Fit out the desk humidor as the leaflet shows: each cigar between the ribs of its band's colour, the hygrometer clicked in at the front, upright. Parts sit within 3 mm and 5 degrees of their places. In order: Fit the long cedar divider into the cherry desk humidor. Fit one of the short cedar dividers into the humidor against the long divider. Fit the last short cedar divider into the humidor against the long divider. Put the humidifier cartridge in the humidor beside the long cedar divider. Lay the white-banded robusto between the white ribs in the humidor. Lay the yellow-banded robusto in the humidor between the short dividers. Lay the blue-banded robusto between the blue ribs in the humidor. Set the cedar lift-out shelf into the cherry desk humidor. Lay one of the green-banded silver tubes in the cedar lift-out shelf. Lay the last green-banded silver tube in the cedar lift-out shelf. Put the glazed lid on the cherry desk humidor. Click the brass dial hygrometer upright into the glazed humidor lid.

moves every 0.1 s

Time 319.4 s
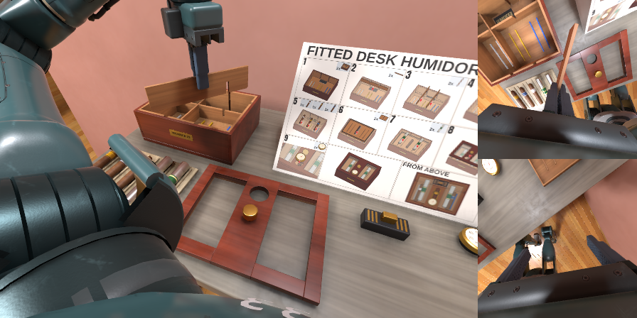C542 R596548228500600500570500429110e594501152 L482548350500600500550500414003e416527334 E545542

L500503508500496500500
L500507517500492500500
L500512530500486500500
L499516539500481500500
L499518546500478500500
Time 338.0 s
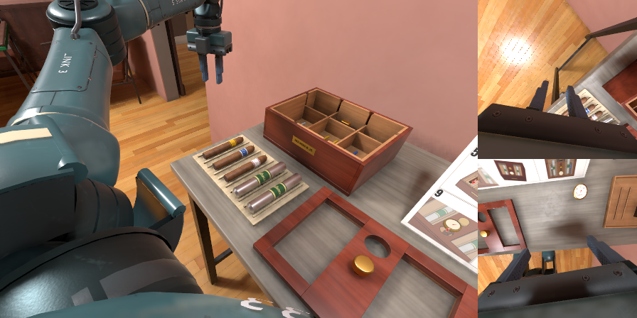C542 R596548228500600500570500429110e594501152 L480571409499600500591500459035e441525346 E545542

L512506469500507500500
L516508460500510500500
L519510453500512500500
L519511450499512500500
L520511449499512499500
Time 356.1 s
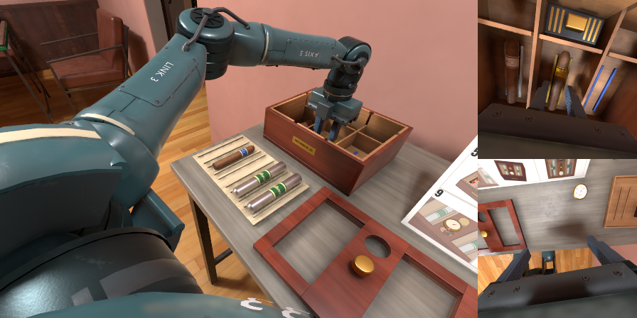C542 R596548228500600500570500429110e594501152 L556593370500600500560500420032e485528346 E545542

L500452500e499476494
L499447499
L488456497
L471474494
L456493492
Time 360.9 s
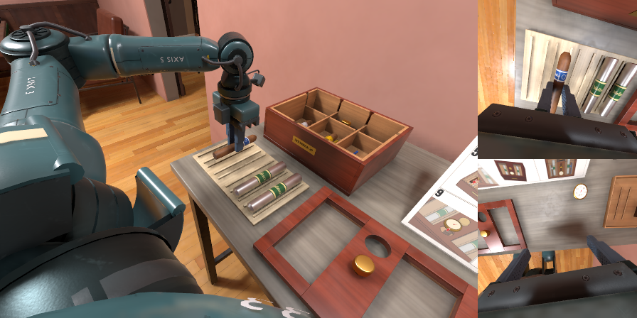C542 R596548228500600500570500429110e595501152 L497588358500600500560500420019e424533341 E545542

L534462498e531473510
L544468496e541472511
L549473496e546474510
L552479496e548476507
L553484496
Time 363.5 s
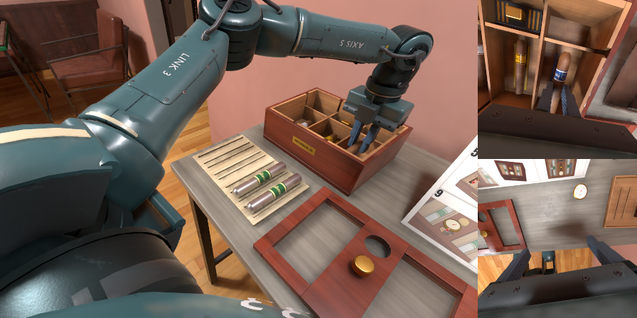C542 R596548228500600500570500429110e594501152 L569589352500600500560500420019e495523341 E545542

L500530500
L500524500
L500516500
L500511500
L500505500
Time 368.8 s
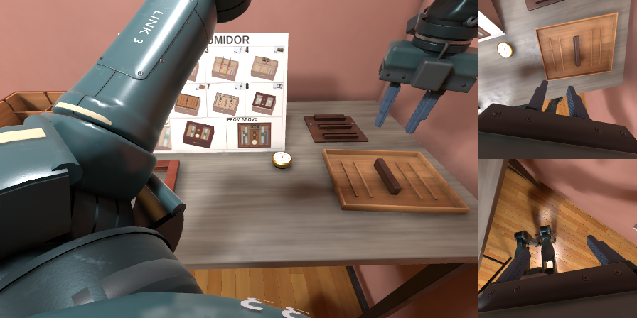C542 R596548228500600500570500429110e594501152 L567559333500600500590500457038e492506335 E545542

B499486465
B499490474
B500494484
hold
hold
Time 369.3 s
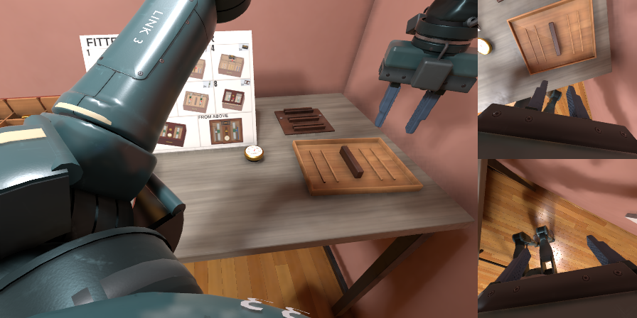C542 R596548228500600500570500429110e594501152 L567559333500600500590500457038e492506335 E545542

hold
hold
hold
hold
L501507506500496500500
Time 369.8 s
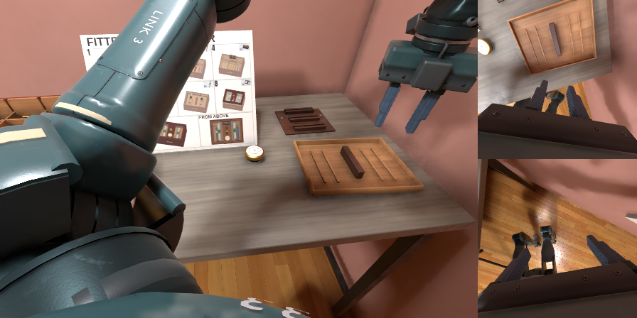C542 R596548228500600500570500429110e594501152 L567559333500600500591500458038e492506335 E545542

L503515513500491500500
L505526523500486500500
L507534530500481500500
L508540535501478500500
L509542536501477500500
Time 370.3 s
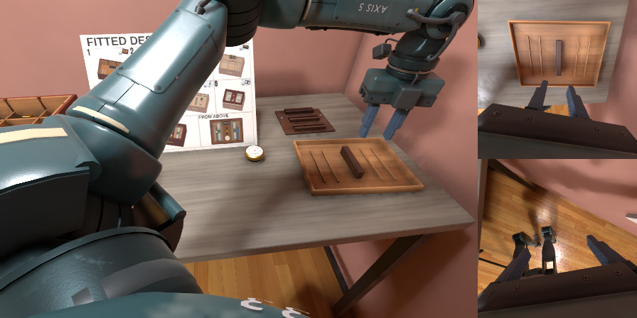C542 R596548228500600500570500429110e594501152 L571575347500600500599500487038e495513337 E545542

L507540530501481500500
L505536521500487500500
L503527511500493500500
L501517504
L500508500
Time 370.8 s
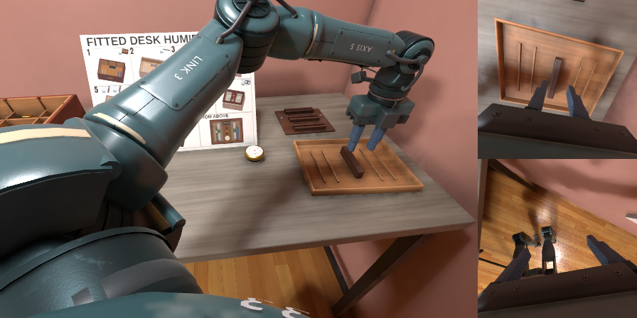C542 R596548228500600500570500429110e594501152 L573590354500600500600500505038e500523338 E545542

hold
hold
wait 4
L499500501
hold
hold
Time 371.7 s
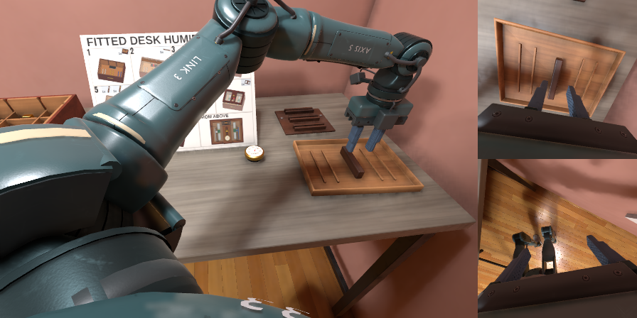C542 R596548228500600500570500429110e594501152 L572590355500600500600500504038e500523338 E545542

hold
L497507498
L495514497
L496522498
L499524499
L500520500
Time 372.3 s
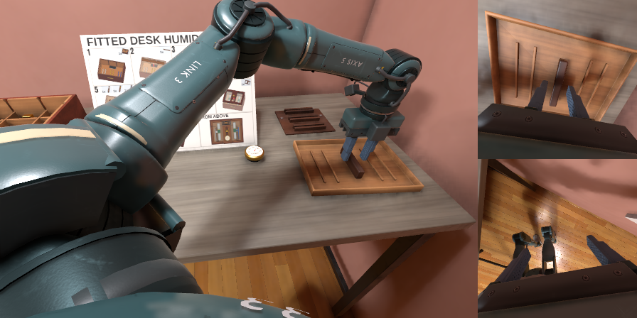C542 R596548228500600500570500429110e594501152 L571598354500600500600500504038e499526340 E545542

L500513500
hold
L500502500
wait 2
L500500500500500500462
hold
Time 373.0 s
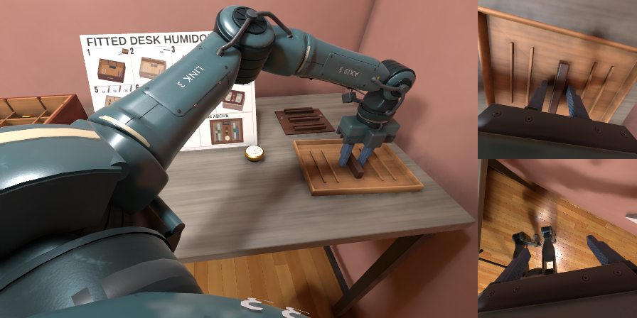C542 R596548228500600500570500429110e594501152 L571601354500600500600500504036e499528340 E545542

hold
hold
hold
hold
L500495500
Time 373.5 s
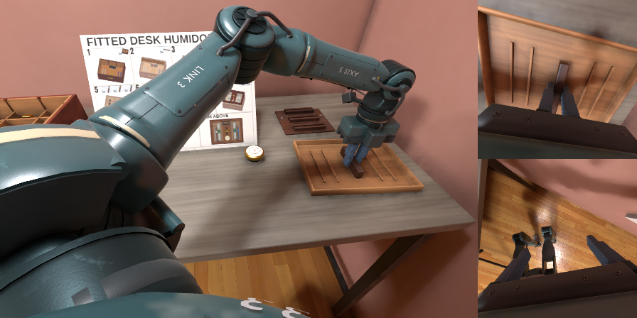C542 R596548228500600500570500429110e594501152 L571601354500600500600500504015e499528340 E545542

L500487500
L497474498500502500500
L491462493500505500500e488476500
L482457486500510500500e477471502
L472459479499515500500e467471504
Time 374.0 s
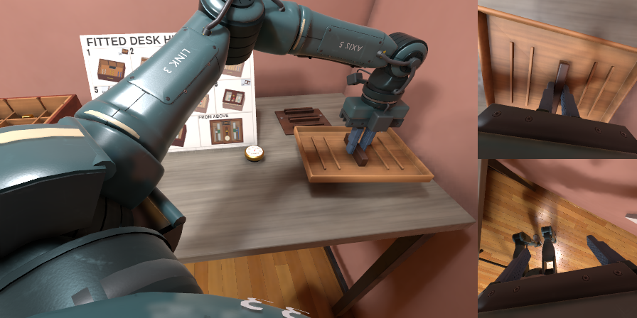C542 R596548228500600500570500429110e594501152 L567587351500600501600500497015e494519340 E545542

L466463474499519500500
L463464472500521500500
L463464472500522501500
L463464472499521501500
L463465472499521501500
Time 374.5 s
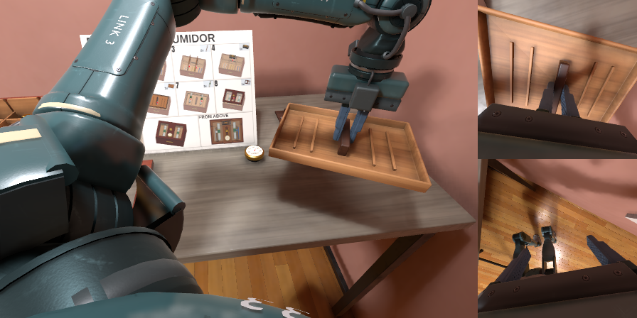C542 R596548228500600500570500429110e594501152 L551570339500600500593500465015e473508342 E545542

L464466473499520500500
L470470477500517500500
L478478483500513500500
L487487490500508501500
L494494495499504501500
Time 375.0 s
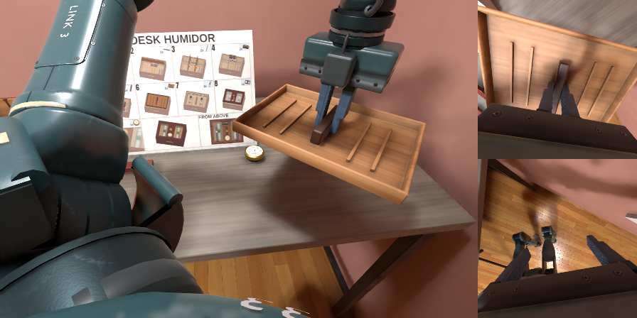C542 R596548228500600500570500429110e594501152 L535555327500600501578500438015e461504341 E545542

hold
hold
L500500501
hold
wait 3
B500501502
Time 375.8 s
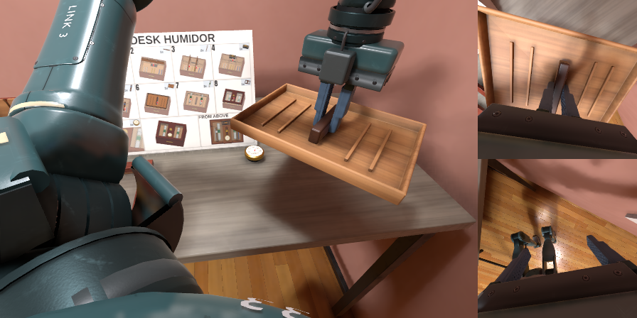C542 R596548228500600500570500429110e594501152 L534555327500600500578500437015e461504341 E545542

B501503509
L500500501 B501507518
B502510528
B503514537
B504517546
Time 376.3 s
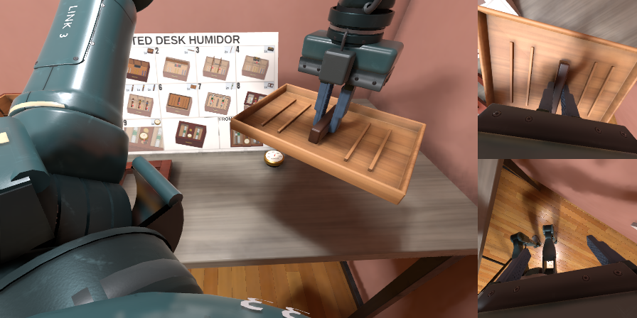C542 R596548228500600500570500429110e594501150 L534555327500600500578500437015e463504341 E545542

B504520554
B504522562
B504525568
B504527573
B504528578
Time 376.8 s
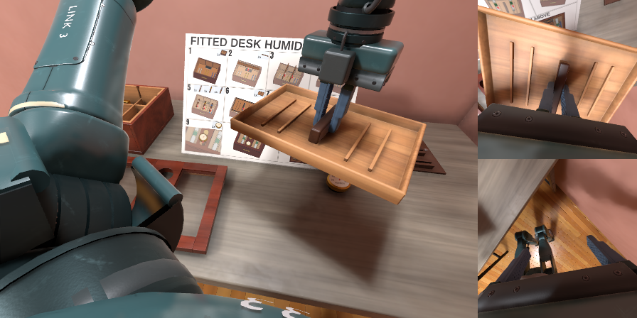C542 R596548228500600500570500429110e593501148 L534555327500600500578500437015e465504340 E545542

B504529581
B505530583
B505531584
B505531584
B504531583
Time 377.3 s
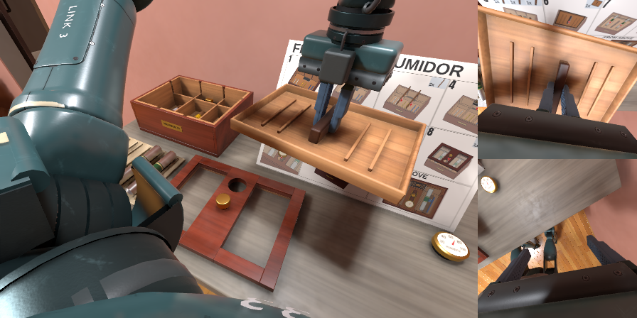C542 R596548228500600500570500429110e593501148 L534555327500600500578500437015e465505340 E545542

B504529581
B504528577
B505526572
B505524566
B504522560
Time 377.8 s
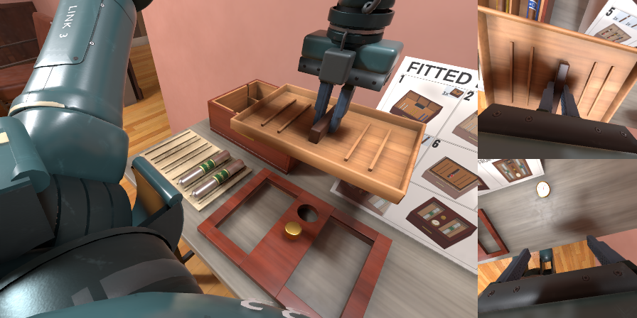C542 R596548228500600500570500429110e593501149 L534555327500600499578500437015e464504340 E545542

B503519553
B503516544
B503513535
B502509526
B501506517
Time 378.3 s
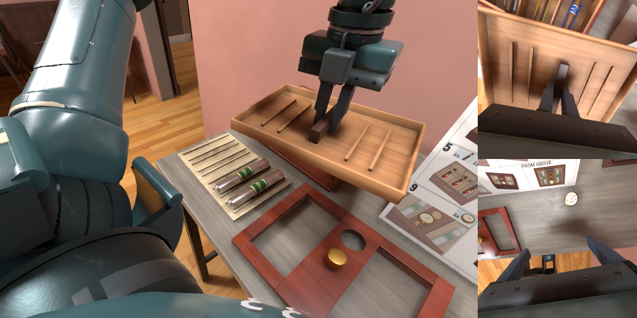C542 R596548228500600500570500429110e594501151 L534555327500600499578500437015e462504341 E545542

hold
hold
hold
hold
hold
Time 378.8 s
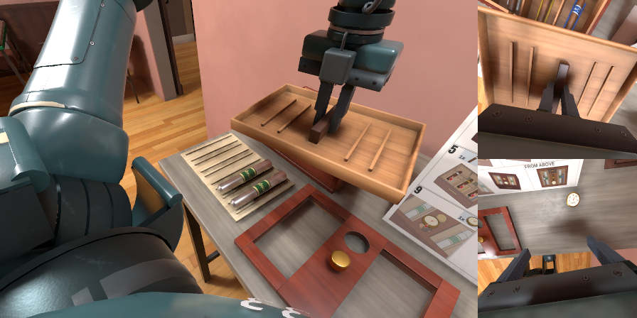C542 R596548228500600500570500429110e594501152 L534555327500600500578500437015e461504341 E545542

L502501508500501500500
L506504517500503500500
L510507529500504500500
L512509538500505500500
L514511544500506500500
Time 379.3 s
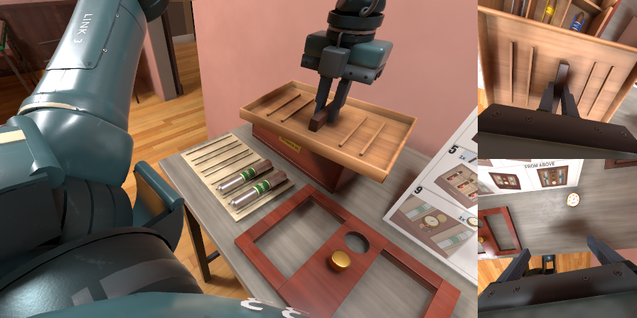C542 R596548228500600500570500429110e594501152 L538557338499600499574500433015e463508343 E545542

L516512548501507499500
L517512549501508499500
L516511549501508499500
L516511549501507500500e525509500
L516512547501507500500e528508498
